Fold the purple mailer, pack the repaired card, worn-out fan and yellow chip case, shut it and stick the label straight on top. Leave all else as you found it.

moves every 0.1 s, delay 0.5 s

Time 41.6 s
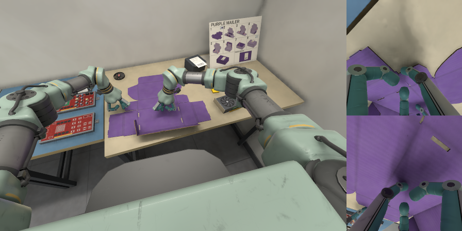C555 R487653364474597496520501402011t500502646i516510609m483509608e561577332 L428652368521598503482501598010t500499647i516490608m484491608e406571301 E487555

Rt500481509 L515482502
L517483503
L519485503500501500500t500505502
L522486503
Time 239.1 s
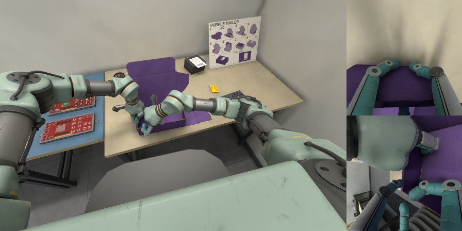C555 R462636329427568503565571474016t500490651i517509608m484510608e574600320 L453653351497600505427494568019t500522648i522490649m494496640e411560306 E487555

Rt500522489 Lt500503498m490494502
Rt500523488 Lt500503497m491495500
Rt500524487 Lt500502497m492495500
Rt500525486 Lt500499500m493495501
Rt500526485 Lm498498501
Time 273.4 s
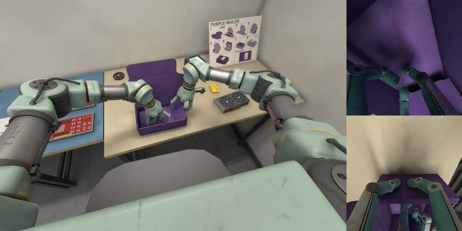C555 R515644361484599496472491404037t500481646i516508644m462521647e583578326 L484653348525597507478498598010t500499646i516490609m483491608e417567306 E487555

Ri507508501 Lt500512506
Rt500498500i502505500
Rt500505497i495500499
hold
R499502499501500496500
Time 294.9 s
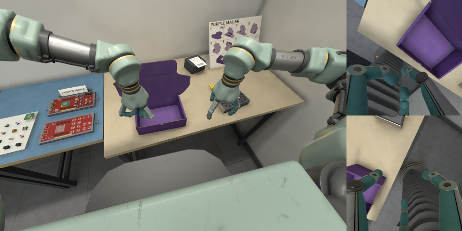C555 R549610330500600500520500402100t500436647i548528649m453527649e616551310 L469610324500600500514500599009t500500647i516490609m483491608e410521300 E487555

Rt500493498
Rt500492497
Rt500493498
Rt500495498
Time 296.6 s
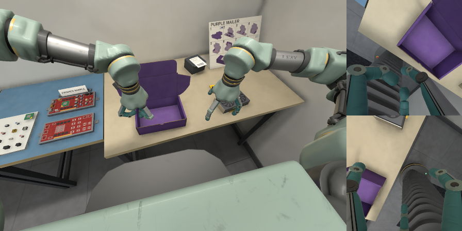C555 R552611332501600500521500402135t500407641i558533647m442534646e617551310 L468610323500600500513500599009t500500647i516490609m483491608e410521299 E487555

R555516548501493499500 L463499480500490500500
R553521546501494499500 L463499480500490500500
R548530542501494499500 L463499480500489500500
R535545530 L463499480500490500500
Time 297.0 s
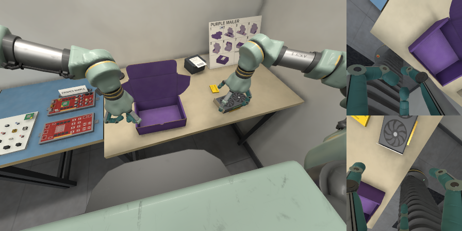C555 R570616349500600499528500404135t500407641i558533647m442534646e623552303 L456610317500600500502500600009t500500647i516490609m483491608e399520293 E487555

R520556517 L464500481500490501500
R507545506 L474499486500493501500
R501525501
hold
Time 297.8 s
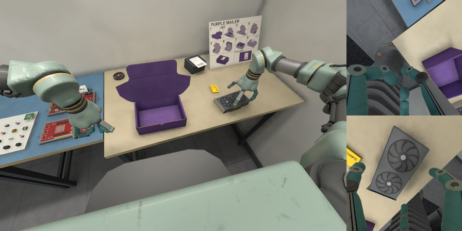C555 R596639371500600500537499407135t500407641i558533647m442534646e619560307 L433610306500600501480500598009t500500647i516490609m483491608e378521274 E487555

hold
L498499499
hold
hold
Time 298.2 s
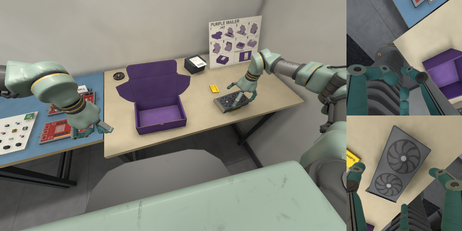C555 R596640371500600500537500407135t500407641i558533647m442534646e619561307 L433610306500600500479500598009t500500647i516490609m483491608e378521273 E487555

hold
R499515498
R498529498
R498534498
R498526498
R499514499
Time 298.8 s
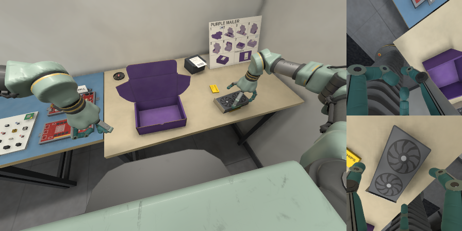C555 R596640371500600500537500407135t500407641i558533647m442534646e619561307 L432610306500600500479500598009t500500647i516490609m483491608e378521273 E487555

hold
hold
R499498498
hold
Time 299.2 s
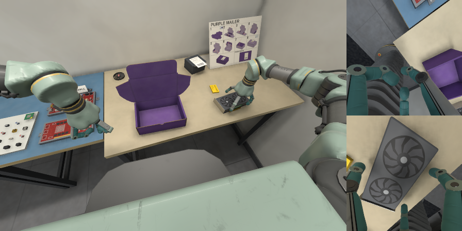C555 R596648371500600500537500407135t500407641i558533647m442534646e617565308 L432610306500600500479500598009t500500647i516490609m483491608e378521273 E487555

hold
Rt500515506
Rt500524510
Rt500523508
Rt500528507
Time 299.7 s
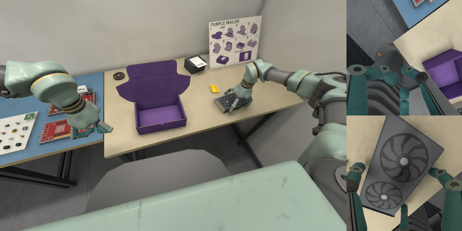C555 R595651371500600500537500407135t500407641i558533647m442534646e617567308 L432610306500600500479500598009t500500647i516490609m483491608e378521273 E487555

Rt500528506 L500499499
Rt500528505m500495501
Rt500528504i500493501m500489502
Ri500486501m501483502
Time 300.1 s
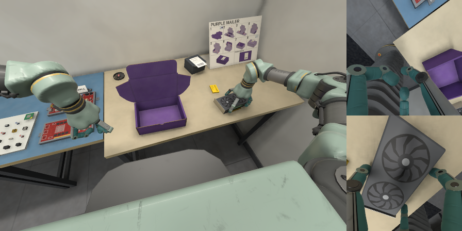C555 R595651371500600501537500407126t500420647i558533647m442534646e617567308 L432610306500600500479500598009t500500647i516490609m483491608e378521273 E487555

Rt500524502i499482501m505480502
Ri496481501m508479502
hold
hold
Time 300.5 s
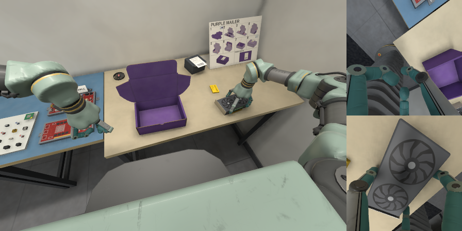C555 R595650371500600501537501407125t500431650i558540646m441541646e617567308 L432610306500600500479500598009t500500647i516490609m483491608e378521273 E487555

hold
R499493499
R499483499
R499463500
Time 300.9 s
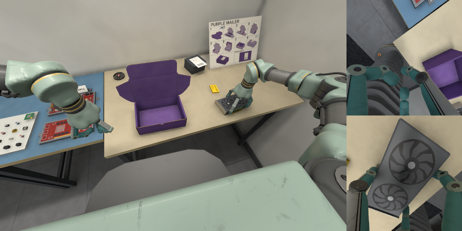C555 R595650371500600501537501407124t500430650i558539646m441539646e617567308 L432610306500600500479500598009t500500647i516490609m483491608e378521273 E487555

R498444499
R490431495
R479431490
R463442485500501500500
R450457481500502500500
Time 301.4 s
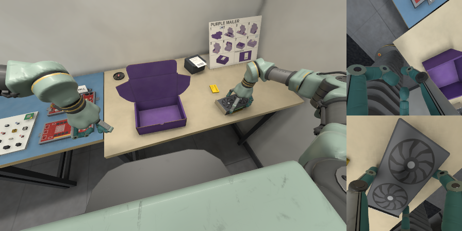C555 R595649371500600500537500407124t500429650i558538646m442539647e617566307 L432610306500600500479500598009t500500647i516490609m483491608e378521273 E487555

R441470478500503500500
R436478476500503500500
R435481474500503500500e482493518
R434482473500503500500
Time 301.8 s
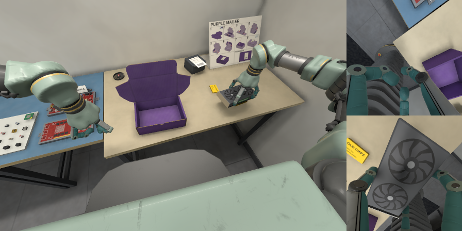C555 R592628369500600500537500407124t500429650i558538646m442539647e620557306 L432610306500600500479500598009t500500647i516490609m483491608e377521273 E487555

R434482473500503500500
R434482474500503501500
R434483474500503501500
R434483474
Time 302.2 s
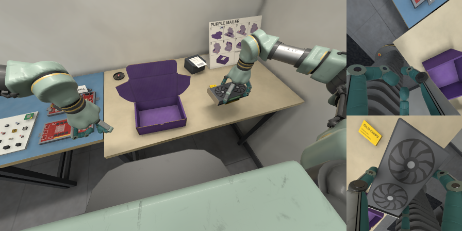C555 R573619363501600500534500406124t500429650i558538646m442539647e619553308 L432610306500600500479500598009t500500647i516490609m483491608e378521273 E487555

R434483474500503500500
R434483474
R434485475500503500500
R434489477500503501500
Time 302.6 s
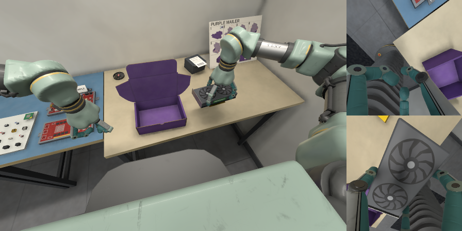C555 R551613355501600500531500405124t500429650i558538646m442539647e611551315 L432610306500600500479500598009t500500647i516490609m483491608e378520273 E487555

R434498481500503501500 L500499498
R434509487500503500500
R436521495500503500500
R440531501501503500500
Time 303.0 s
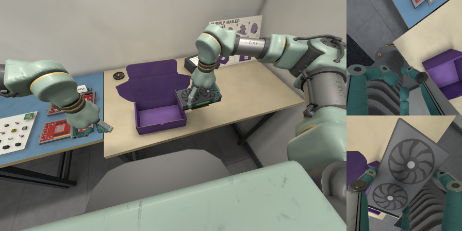C555 R529609347501600500528500404124t500429650i558538646m442539647e598550324 L432610306500600500479500598009t500500647i516490609m483491608e378520272 E487555

R444538504501503501500
R449539506501503501500
R464528504
hold
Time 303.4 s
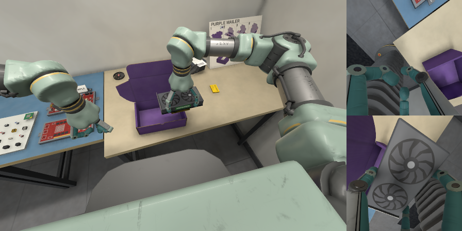C555 R507609342501600500524499403124t500429650i558538646m442539647e579551332 L432610306500600500479500598009t500500647i516490609m483491608e378520273 E487555

hold
hold
hold
hold
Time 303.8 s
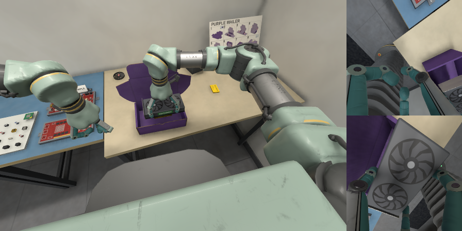C555 R489622343501600500521499402124t500429650i558538646m442539647e560559334 L433610306500600500479500598009t500500647i516490609m483491608e379520272 E487555

hold
hold
R502497500
hold
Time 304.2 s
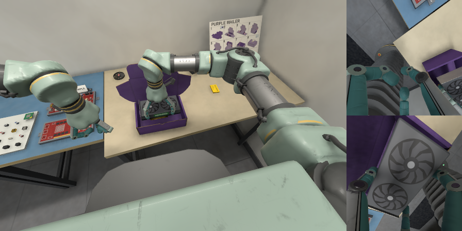C555 R486625344500600500521500402124t500429650i558538646m442539647e555562334 L433610306500600500479500598009t500500647i516490609m483491608e378520272 E487555

hold
hold
hold
R501510499
R501523499
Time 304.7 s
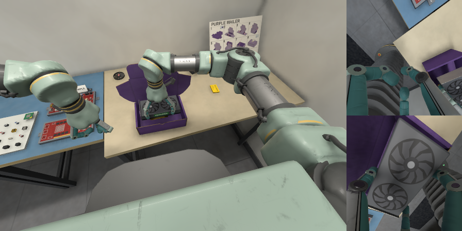C555 R486625344500600500521500402124t500429650i558538646m442539647e555562334 L433610306500600500479500598009t500500647i516490609m483491608e379521272 E487555

R502535499
R502538499
R502538499
R501536499
R501528498
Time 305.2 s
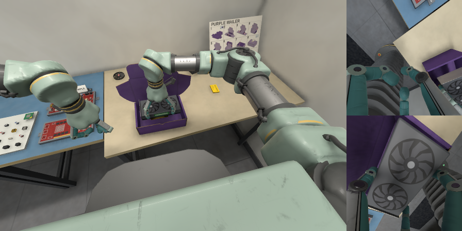C555 R486625344500600500521500402124t500429650i558538646m442539647e556563334 L433610306500600500479500598009t500500647i516490609m483491608e378520272 E487555

R501519499
R501512499
R501508499
R501504499
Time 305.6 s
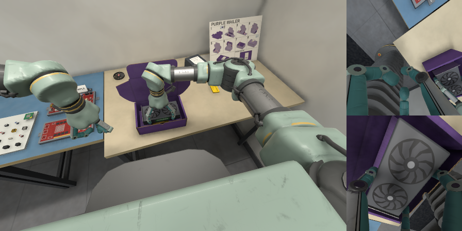C555 R486638344500600500521500402124t500429650i558538646m442539647e555571333 L433610306500600500479500598009t500500647i516490609m483491608e378520272 E487555

hold
hold
R501498498
hold
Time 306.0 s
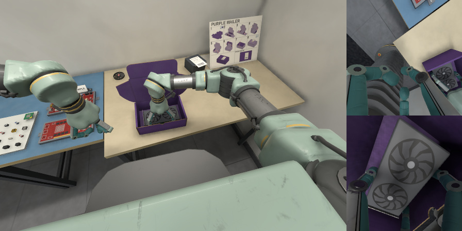C555 R486647344500600500521500402124t500429650i558538646m442539647e554576331 L433610306500600500479500598009t500500647i516490609m483491608e378520272 E487555

hold
hold
hold
R502498499
hold
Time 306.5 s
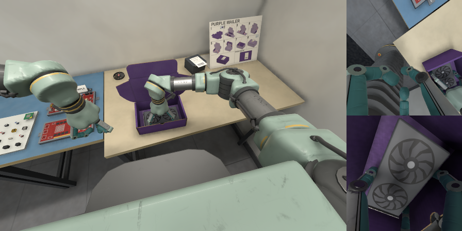C555 R486649344500600500521500402124t500429650i558538646m442539647e554577331 L433610306500600500479500598009t500500647i516490609m483491608e378520272 E487555

hold
Rt500498501i503502501m497502501
Rt500504503i502501502m498501502
R501498499t500508504i501500502m499500502
Rt500508504i503500501m496500501
Rt500503501i507501499m492501499
Rt500499500i511501498m488501497
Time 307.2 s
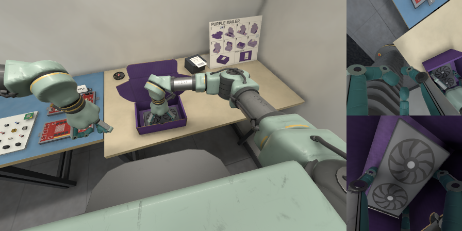C555 R486649344500600500521500402124t500429650i558538646m442539647e555577331 L433610306500600500479500598009t500500647i516490609m483491608e378521273 E487555

hold
Rt500494497i500500499m502500499
R501501498t500491495i496500500
Rt500491495
